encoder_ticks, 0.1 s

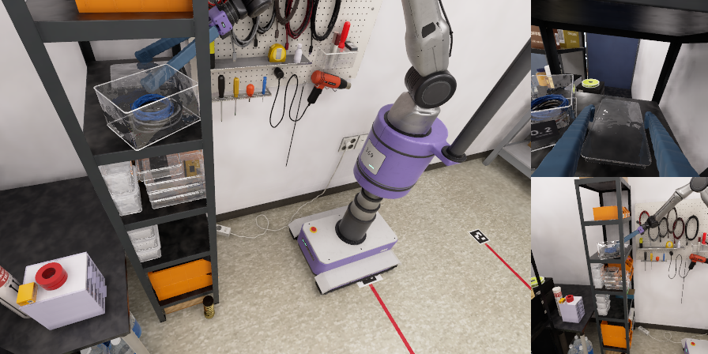R joints 22 30 102 -63 -22 49, 1008 -252 649, 86 1 -50, 1 -100 0, 160. Torso joints 238. Camera 1006 697 1119, -31 -62 -72, -93 35 10
2301,2392,3213,1328,1797,2609,160,238

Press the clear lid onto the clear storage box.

2302,2380,3202,1276,1806,2665,150,238
